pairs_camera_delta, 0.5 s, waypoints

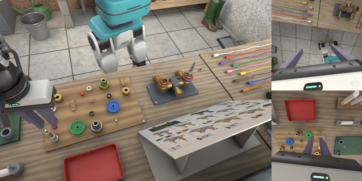R -252 92 456, -5 55 83, -99 10 -13, 27. L 306 -469 638, -6 56 83, -82 45 -36, 128. Base. Camera 1429, 6 -56 -83

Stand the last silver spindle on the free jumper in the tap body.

R: position x=-19 y=+16 z=+5 rotation rx=-0.4 ry=-0.1 rz=+0.4 | L: position x=+0 y=+0 z=+0
